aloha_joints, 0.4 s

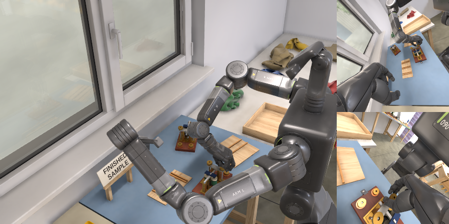R joints 98 0 -119 87 -46 81 56, 302 9 96, 1 -2 -100, -96 -26 -1, 15, tips 29 34 123, 24 61 126, 6 67 126, -10 40 66, -22 39 60. L joints 69 53 -21 77 97 -114 -49, 449 379 344, 0 -1 -100, -26 97 -1, 17, tips 15 -24 124, 15 -69 126, 7 -43 74, -10 -40 66, -21 -40 59. Torso joints 365. Base. Camera -118 1156 1167, 43 -72 -54, -87 -49 -4
[1.200, 0.923, -0.375, 1.348, 1.696, -1.995, -0.858, 0.17, 0.015, -0.024, 0.124, 0.015, -0.069, 0.126, 0.007, -0.043, 0.074, -0.010, -0.040, 0.066, -0.021, -0.040, 0.059, 1.716, 0.005, -2.082, 1.516, -0.804, 1.414, 0.976, 0.16, 0.029, 0.034, 0.123, 0.024, 0.061, 0.126, 0.006, 0.067, 0.126, -0.010, 0.040, 0.066, -0.022, 0.039, 0.060, 0.365, 0.000, 0.000, 0.000]

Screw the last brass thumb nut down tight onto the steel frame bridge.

[1.198, 0.923, -0.374, 1.346, 1.696, -1.995, -0.860, 0.18, 0.015, -0.024, 0.124, 0.015, -0.068, 0.126, 0.006, -0.043, 0.073, -0.010, -0.040, 0.065, -0.021, -0.040, 0.059, 1.706, 0.016, -2.076, 1.518, -0.784, 1.378, 1.011, 0.06, 0.016, 0.041, 0.122, 0.023, 0.055, 0.124, 0.006, 0.064, 0.124, -0.010, 0.041, 0.066, -0.021, 0.039, 0.059, 0.365, 0.000, 0.000, 0.000]
